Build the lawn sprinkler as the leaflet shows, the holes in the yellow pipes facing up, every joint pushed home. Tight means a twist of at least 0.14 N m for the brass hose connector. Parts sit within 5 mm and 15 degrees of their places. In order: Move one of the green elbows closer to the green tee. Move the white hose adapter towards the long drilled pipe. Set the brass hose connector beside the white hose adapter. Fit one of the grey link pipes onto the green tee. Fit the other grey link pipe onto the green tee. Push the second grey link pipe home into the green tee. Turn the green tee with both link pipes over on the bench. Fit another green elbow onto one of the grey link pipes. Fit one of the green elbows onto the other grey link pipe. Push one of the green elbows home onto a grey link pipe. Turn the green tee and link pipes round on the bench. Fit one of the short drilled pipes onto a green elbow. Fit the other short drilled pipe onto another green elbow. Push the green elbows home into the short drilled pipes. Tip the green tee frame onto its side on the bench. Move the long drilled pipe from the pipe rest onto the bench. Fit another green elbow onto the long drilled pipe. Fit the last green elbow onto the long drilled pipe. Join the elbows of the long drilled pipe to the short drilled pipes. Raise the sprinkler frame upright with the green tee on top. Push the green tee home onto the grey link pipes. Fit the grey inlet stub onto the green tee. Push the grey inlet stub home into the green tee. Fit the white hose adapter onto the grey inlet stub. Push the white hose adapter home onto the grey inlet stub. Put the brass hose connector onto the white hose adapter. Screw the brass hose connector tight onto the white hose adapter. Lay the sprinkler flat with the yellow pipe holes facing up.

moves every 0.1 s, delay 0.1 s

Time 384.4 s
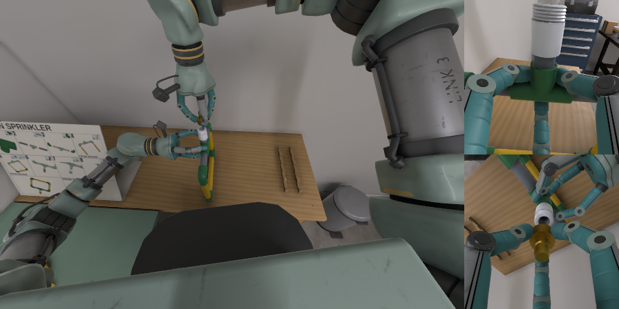C554 R480574333501600499457502590024t500481646i517510646m483510647e548507318 L478603333600503507507444418029t500523646i520493646m480488645e387606266 E493553

R498512497500496500500
R500511498
R501507499
hold
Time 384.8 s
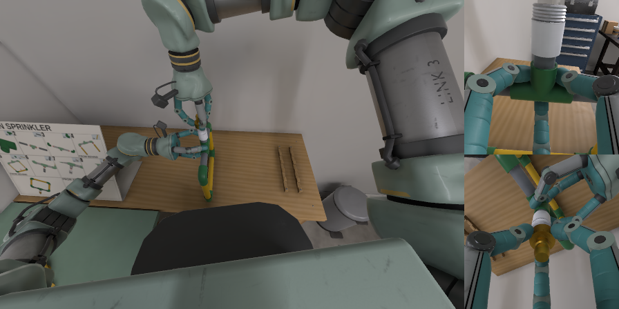C554 R479577332501600498454502589024t500481646i517510646m483510647e547508319 L478603333600503507507444418029t500523646i520493646m480488645e387606266 E493553

hold
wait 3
R502499499
R503499499
Rm514490492
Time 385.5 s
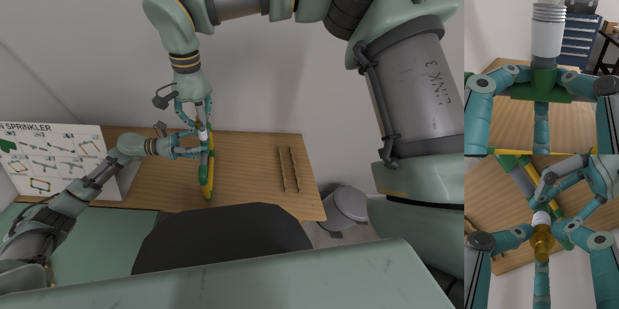C554 R479577332501600498454502589024t500481646i517510646m483510647e547509319 L478603333600503507507444418029t500523646i520493646m480488645e387606266 E493553

hold
hold
hold
R502501499499500501500
R502504499498500501500
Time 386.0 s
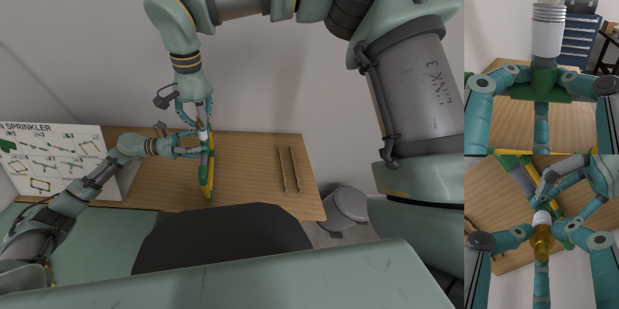C554 R479577332501600498454502589024t500481646i517510646m483510647e547509319 L478603333600503507507444418029t500523646i520493646m480488645e387606266 E493553

R503505499
R502505499
R502504499
R501504499
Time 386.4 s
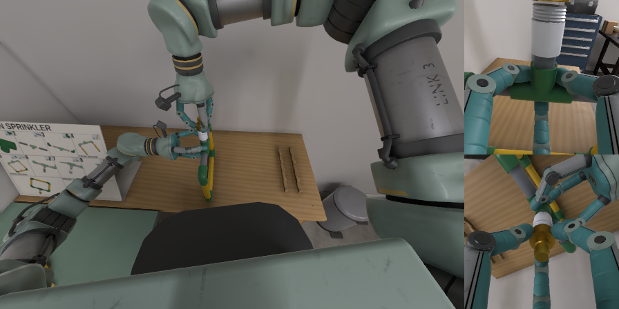C554 R479579332500600497454503589024t500481646i517510646m483510647e548510320 L478603333600503507507444418029t500523646i520493646m480488645e387606266 E493553

R501504499
R501504499500500501500
hold
Rt499512494m515490492
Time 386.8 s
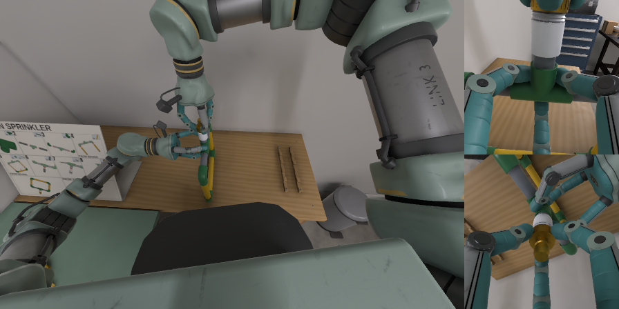C554 R479580332500600497454503589024t500481647i517510646m483510646e548511321 L478603333600503507507444418029t500523646i520493646m480488645e387606266 E493553

Rt499514493i485491492m517489490
Rt499516492i483490491m519488489
Ri482489490m520487488
hold
R502501499500504500500t499518491i480488489m521486487
R502501499500521499500t499519490i479488488m522486486
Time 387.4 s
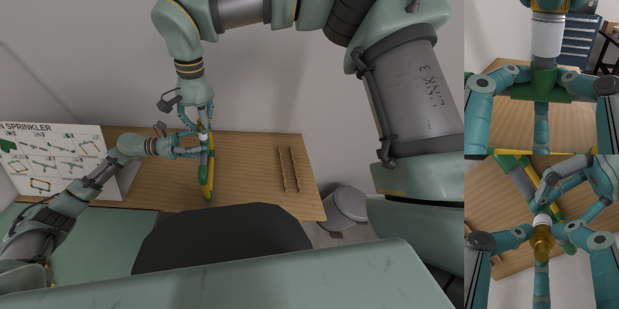C554 R479581333499600497454503589023t500481646i517510646m483510646e548511321 L478603333600503507507444418029t500523646i520493646m480488645e387606266 E493553

R502501499499541499500m523486486
R501501499499558498500
R501501499499567498500e497498499
R501501499500570498500i478489487m522484485 Lt499466479i459518467m539525465
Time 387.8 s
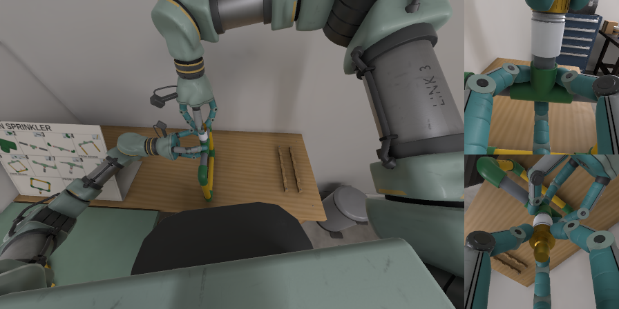C554 R479581333499600496493504600023t500482646i518509646m484511646e548511321 L478603333600503507507444418029t500523646i520493646m480488645e387607266 E493553

R502500498500571497500
R502501498500571498500
R502500499499571498500
R502500499499572498500
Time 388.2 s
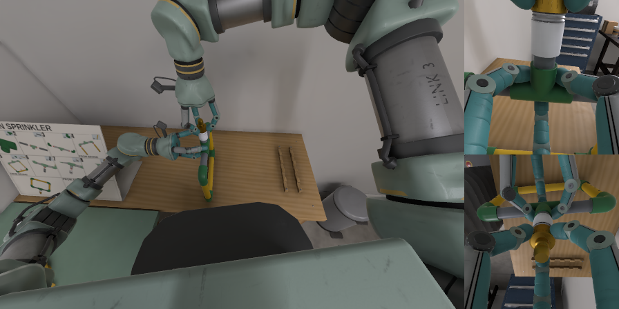C554 R479581332499600497563503578023t500482646i517509646m484511646e548510320 L478603333600503507507444417029t500523646i520492646m480488645e387607266 E493553

R502500499499572498500
R502500498500572497500m521483486
R501500498500571497500
R501500498500571497500
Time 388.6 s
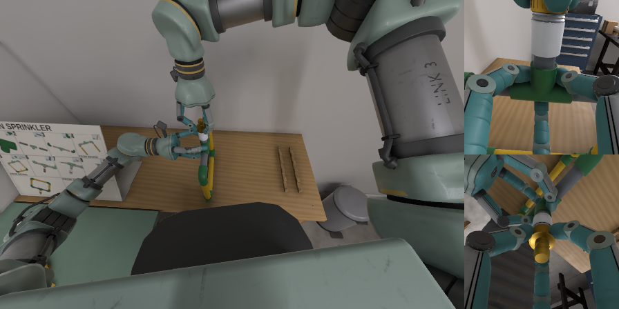C554 R479581333499600497599501512023t500482646i517509646m483510646e548509320 L478603333600504507507444417029t500523646i520492646m480488645e387607266 E493553

R501500498499571498500
R502500498499571498500
R502500498499571498500
R502500498499571497500i477490488
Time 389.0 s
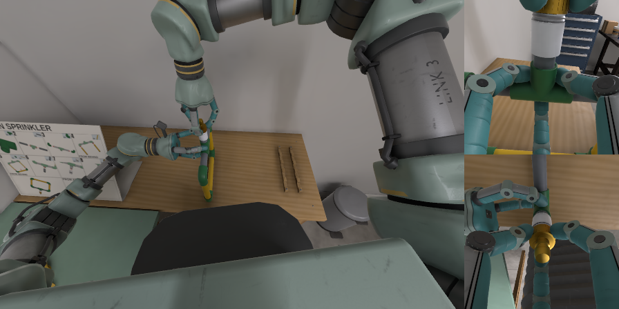C554 R479581333499600497575499433023t500481646i517509646m483509646e548508319 L478603333600504507507444417029t500523646i520492646m480488645e387607266 E493553

R502500498499570497500e495496497
R501500498499570497500
R501500498500570498500
R501500498500571498500
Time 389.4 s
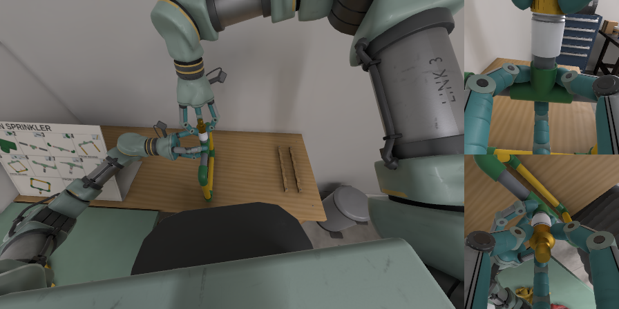C554 R479581333500600497518497402023t500482646i517510646m483509646e547507318 L478603333600504507507444417029t500523646i520492646m480488645e387607266 E493553

R502500498500571498500
R502500498499571498500i478489487m523485485
R502500498499571498500
R501500498499571498500
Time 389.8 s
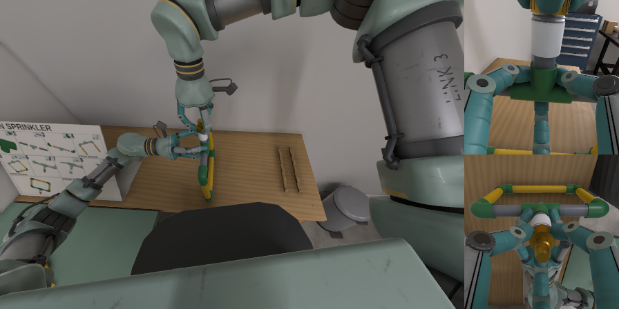C554 R479581333499600497446497416023t500482646i517510646m483509646e546505317 L478603333600503507508444417029t500523646i520492646m480488645e387607266 E493553

R501500498499567498500
R501499498499550498500
hold
hold
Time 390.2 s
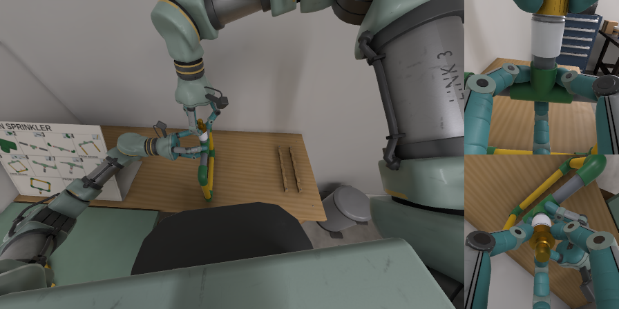C554 R479581333500600497405499468023t500482646i517510646m483510646e545503316 L478603333600503507507444417029t500523646i520492646m480488645e387607266 E493553

hold
R501499498500501500500
hold
hold
Rt499515493i484491491m518488490
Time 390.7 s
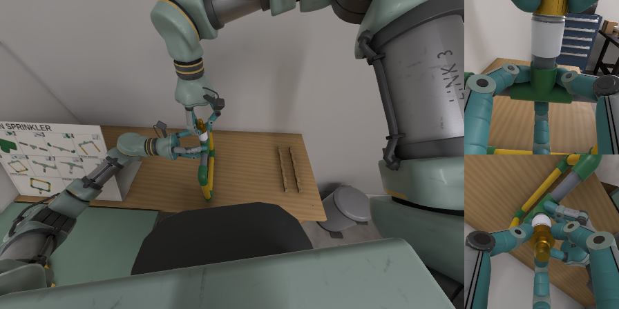C554 R479581332500600497404499474024t500481646i517510646m482510646e545503315 L478603333600503507507444417029t500523646i520492646m480488645e387607266 E493553

Rt500505498i494497498m506496498
Rt500499500i501500500m499500500
R502500499t500498500i502501500m499501500
R502500499t500497500i503502500m498501500
Rt500497500i503502500m497502500
Rt500494500i504503500m495503500
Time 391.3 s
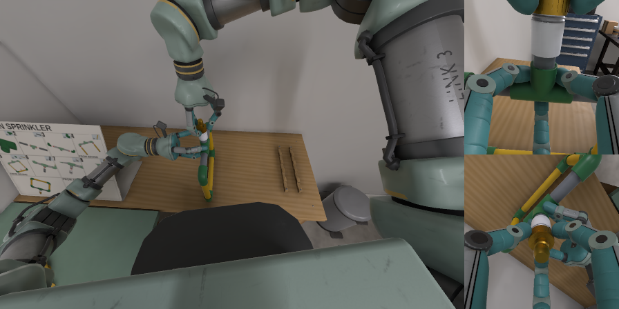C554 R479581332500600496404499473030t500477647i520512646m479512647e545503316 L478603333600503507507444417029t500523646i520492646m480488645e387607266 E493553

Ri504502500m497502500
hold
hold
R501499499500497500500
R501499499500479501500
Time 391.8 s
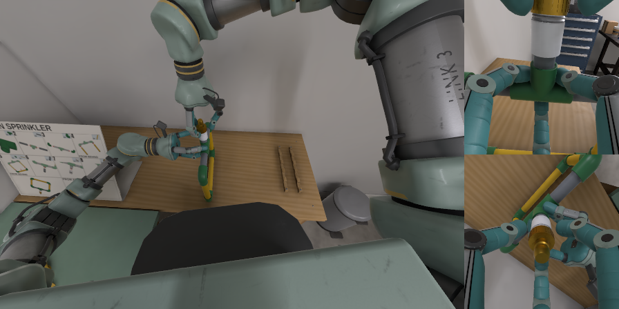C554 R480581332500600496404499473039t500472647i523513646m476513647e545503316 L478603333600503507507444417029t500523646i520492646m480488645e387607266 E493553

R501499499500458502500
R501499499500441502500
R501499499500434503500
R501499499501431503500
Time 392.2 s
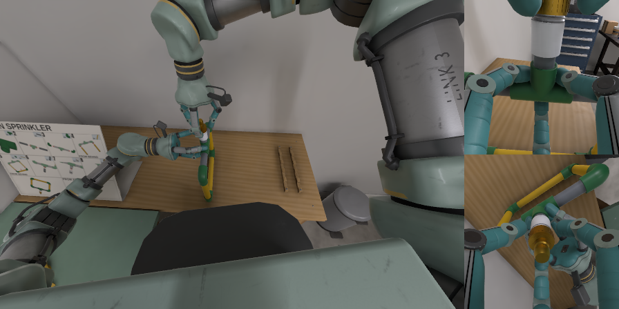C554 R479581332500600496423498436039t500472647i524514646m476514647e546505317 L478603333600503507508444417029t500523646i520492646m480488645e387607266 E493553

R501499499501430503500
R502499499501429502500
R501499498501429502500
R502499499500430502500
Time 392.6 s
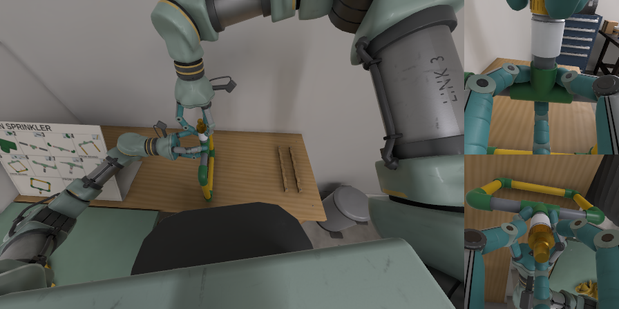C554 R479581332500600497487497401039t500472647i524514646m476514647e547507318 L478603333600503507508444417029t500523646i520492646m480488645e387607266 E493553

R501499499500430502500
R501498499500430503500
R501498499500429503500
R502499499500429503500
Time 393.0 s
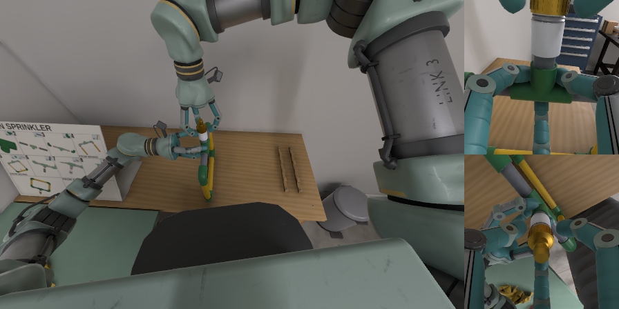C554 R479581332500600497551497414039t500472647i524514646m476514647e547508319 L478603333600503507507444417029t500523646i520492646m480488645e387607266 E493553

R502499499501429502500e499502501
R501499499501430502500
R501499499501430502500
R501499498500430503500
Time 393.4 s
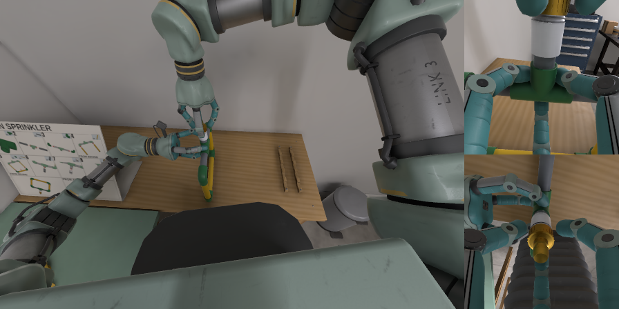C554 R479581332500600497598500481039t500472647i524514646m476514647e547509319 L478603333600503507507444417029t500523646i520492646m480488645e387607266 E493553

R501499499500429503500
R502499499500429503500
R502499499500429502500
R501499499500430502500
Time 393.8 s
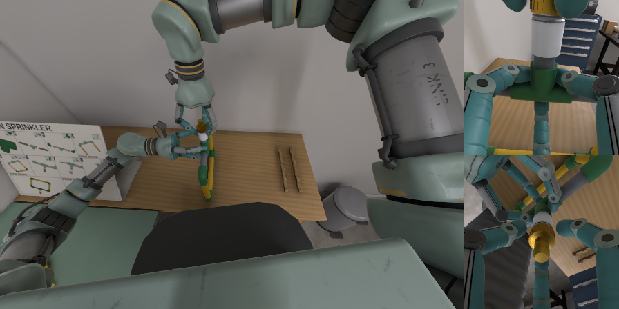C554 R479581332499600497584503554039t500472647i524514646m476514647e548510320 L478603333600503507508444417029t500523646i520492646m480488645e387607266 E493553

R501499499500430502500
R501499499500430503500
R501499499501429503500
R502499499501429503500
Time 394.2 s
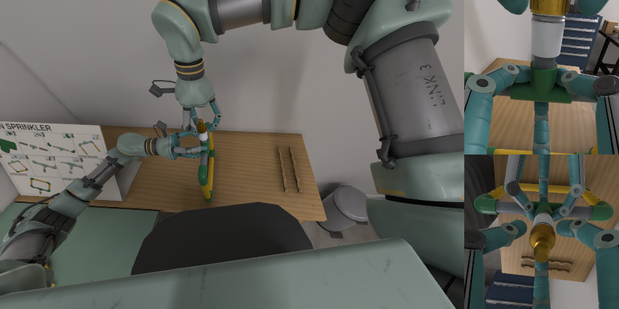C554 R479581332499600496533504594039t500472647i524514646m476514647e548511320 L478603333600503507507444417029t500523646i520492646m480488645e387607266 E493553

R501499499501433502500
R501498499500451501500
R500498499500471501500
hold
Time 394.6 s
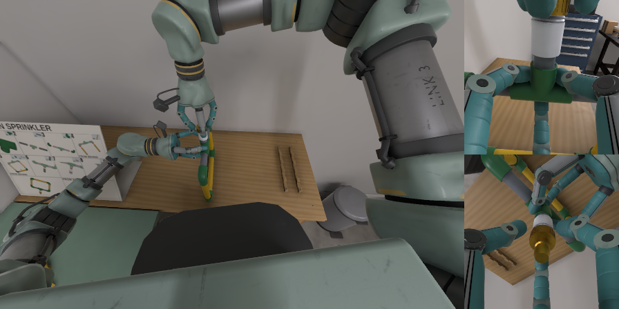C554 R479581332499600497464503593039t500472647i524514646m476514647e548511321 L478603333600504507508444417029t500523646i520492646m480488645e387607266 E493553

hold
hold
hold
Rt500504500i497498500m504498500
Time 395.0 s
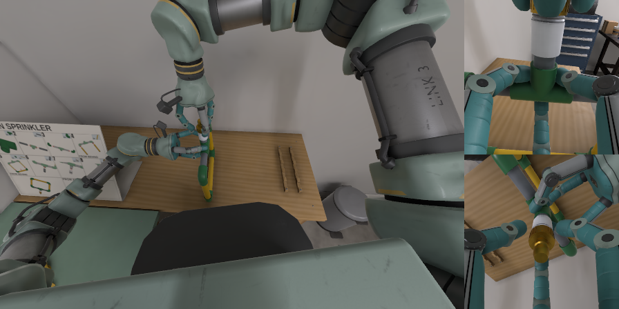C554 R479581332499600496454503589039t500472647i524514646m476514647e548511321 L478603333600503507508444417029t500523646i520492646m480488645e387607266 E493553

Rt500505500i496498500m505497500
Rt500505500i496498500m505497500
Rt500505500i496498500m505497500
Rt500505500i496498500m501499500
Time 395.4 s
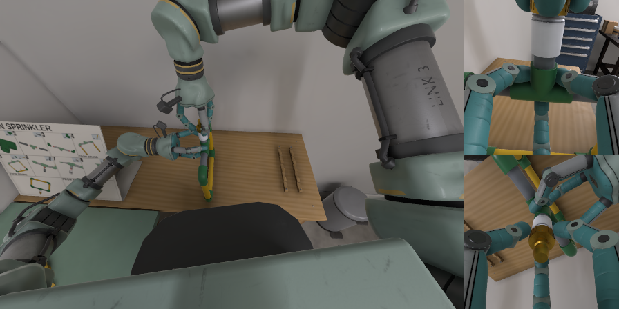C554 R479581332499600496454503589030t500478647i520512646m481511647e548511321 L478603333600503507507444417029t500523646i520492646m480488645e387607266 E493553

Rt500505500i496498500
Rt500501500i499499500m503498499
Rt500507496i491494495m513493494
R501499499t500513493i484490490m520489489
Rt500514493i483490490m519489489
R501498498500503500500t500513494i483492491
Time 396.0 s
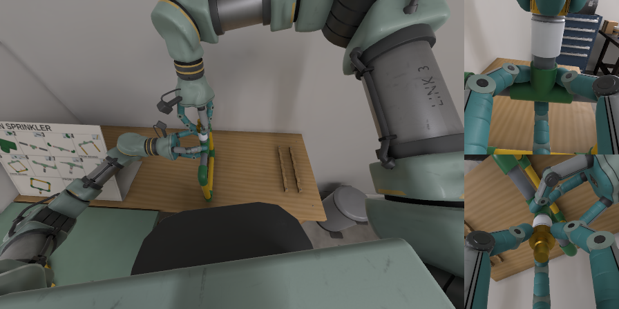C554 R479581332499600496454503589024t500481646i517509646m482510647e548511321 L478603333600503507507444417029t500523646i520492646m480488645e387607266 E493553

R501498498500521499500m518490490
R501498498500541499500
R501498499500559498500
R501498499500567498500
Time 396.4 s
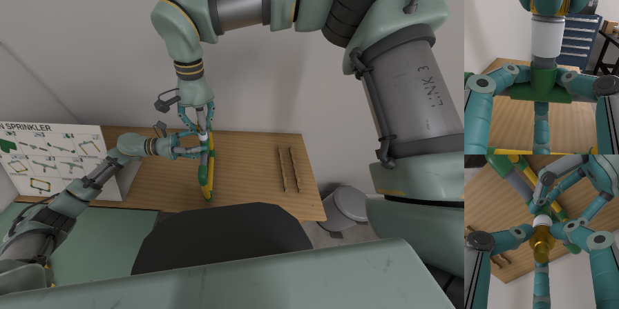C554 R479581332499600496476503597023t500481646i517509646m483510646e548511321 L478603333600503507507444417029t500523646i520492646m480488645e387606266 E493553

R501498499500570498500
R501498499500570498500e498497498
R502498498500570498500
R502498498500570498500
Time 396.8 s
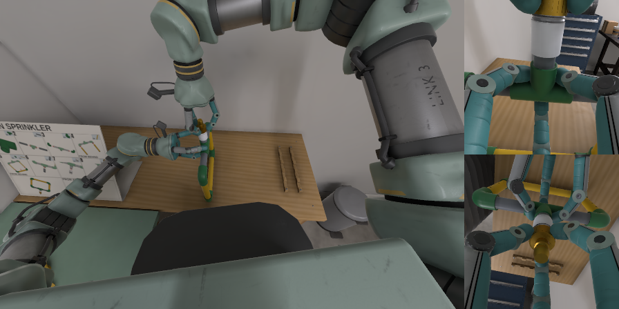C554 R479581332499600497540503592023t500481646i517509646m483510646e548511320 L478603333600503507507444417029t500523646i520492646m480488645e387606266 E493553

R502498498499571498500
R501498499499571498500
R501498499499571498500t500514493i480491489m520487488
R501498498500571498500t500516492i478490488m522486487
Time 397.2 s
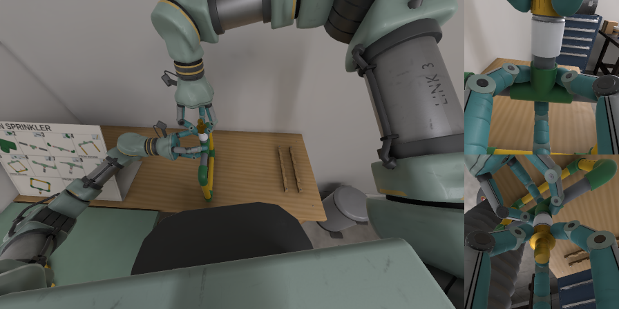C554 R479581332499600497592502540023t500482646i518509646m483511646e548510320 L478603332600503507507444417029t500523646i520492646m480488645e387606266 E493553

R501497498500571497500t500512494i482493491m517488490
R502497498500571497500
R501497498500570498500t500514494i480491490m519488489e496495497
R501498498500570498500t500516492i478490488m522487487
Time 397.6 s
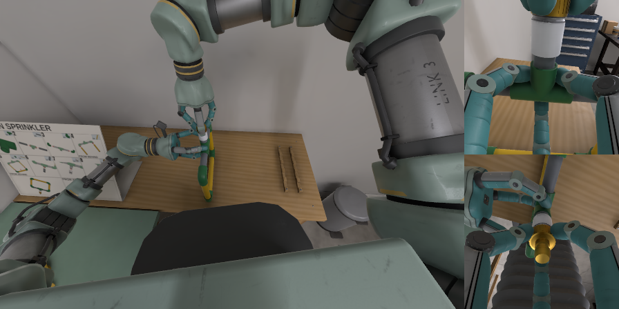C554 R479581332500600497590499457023t500481646i517510646m483510647e547508319 L478603332600503507507444417029t500523646i520492646m480488645e387606266 E493553

R501498498500570498500t500518491i476489486m524486485
R501498498499571498500
R502497498499571498500
R501497498499571498500
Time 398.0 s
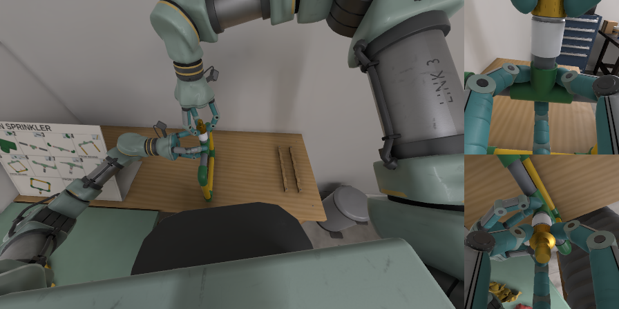C554 R479581332500600497545498411023t500482646i518509646m483510646e547507318 L478603332600503506507444417029t500523646i520492646m480488645e387607266 E493553

R501497498499571498500
R501497498500571498500
R501497498500571498500e494493495
R501497498500571498500
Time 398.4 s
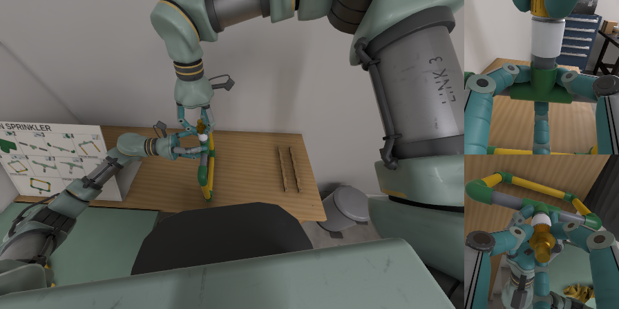C554 R479581332500600497471497404023t500482646i517509646m483509646e546506317 L478603332600503506507444417029t500523646i520492646m480488645e387606266 E493553

R501497498499571498500
R501497498499567498500
R501497498499549499500
R501497498500529499500
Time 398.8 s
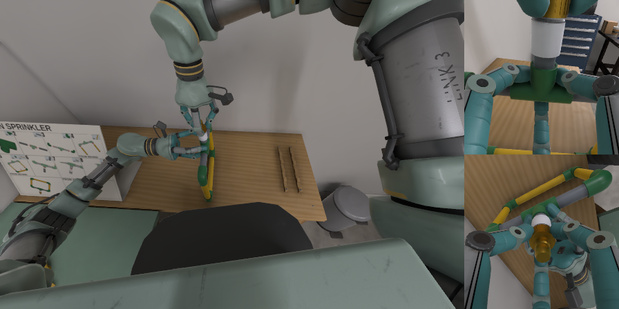C554 R479582332500600497410499457023t500481646i517509646m483509646e545503315 L478603332600503506507444417029t500523646i520492646m480488645e387607266 E493553

hold
R501497498500504500500
hold
hold
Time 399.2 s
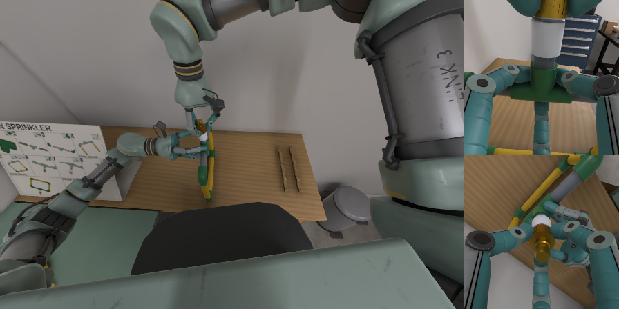C554 R479582332500600497404499474023t500481646i517509646m483509646e545503315 L478603332600503506507444417029t500523646i520492646m480488645e387607266 E493553

Rt500514493i481492490m519490490
Rt500505498i493497497m507496497
Rt500499500i501500500m499500500
Rt500498500i502501500m499501500
Rt500497500i503502500m498501500
Rt500497500i504502500m497502500
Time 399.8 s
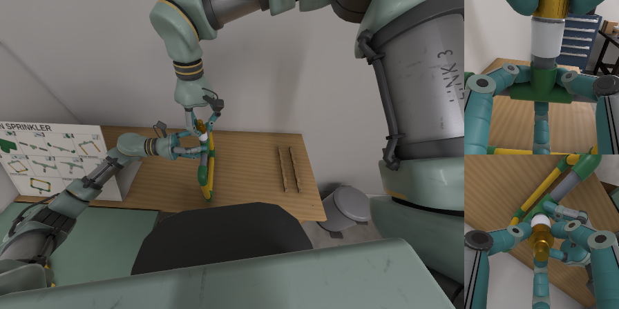C554 R479581332500600497404499474029t500478647i519510646m480510647e545503315 L478603333600503507507444417029t500523646i520492646m480488645e387607266 E493553

Rt500495500i504503500m495504499 Lt499466479m539525467
Rm497503499
Ri502502500
Lt499466479m540525466
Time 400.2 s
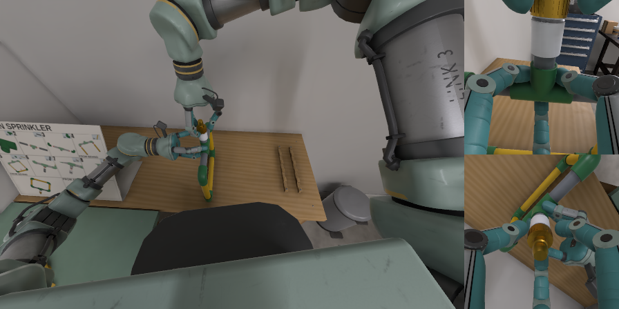C554 R479581332500600497404499473038t500473647i523514646m476514646e545503315 L478603333600503507507444417029t500523646i520492646m480488645e387607266 E493553

R502499499500497500500
R502499499500479501500
R502499499500458501500
R501499499500441502500
R501499499500434502500
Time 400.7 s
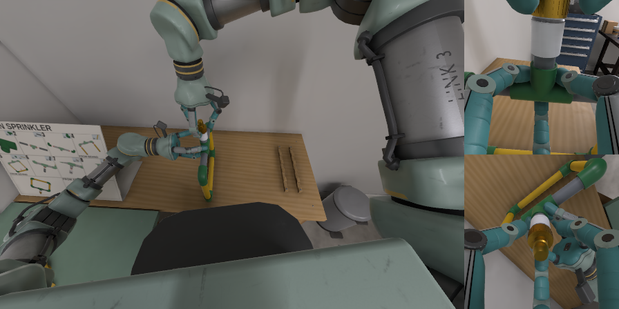C554 R479581332500600497413498451039t500473647i524514646m476514646e545503316 L478603333600503507507444417029t500523646i520492646m480488645e387607266 E493553

R501499499500431503500
R501499499500430503500
R501499499501429503500
R501498499501429503500
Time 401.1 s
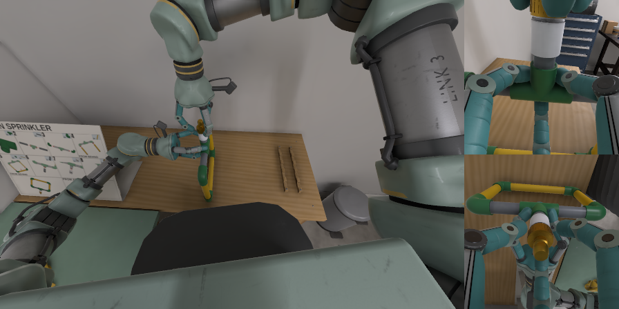C554 R479581332500600496468497405039t500473647i524514646m476514646e546505317 L478603333600503507507444417029t500523646i520492646m480488645e387607266 E493553

R502499499501430502500
R502499499501430502500
R501499499500430502500
R501499499500429502500
